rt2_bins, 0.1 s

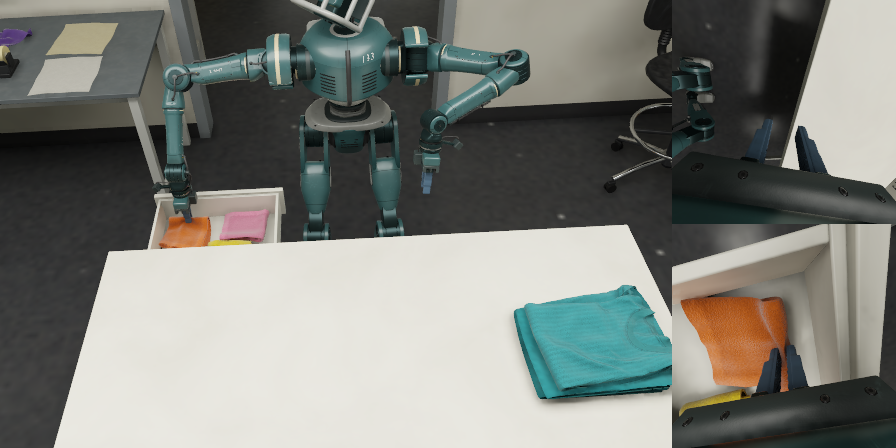R 245 -573 685, -1 0 -100, -100 0 1, 10. L 417 214 931, 25 -9 -96, 97 -2 26, 33. Base. Camera 1889 -54 2281, -70 0 -71, 3 100 -4

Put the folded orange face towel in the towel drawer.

0 127 128 128 128 128 128 193 128 128 128 128 128 128 179 128 128 128
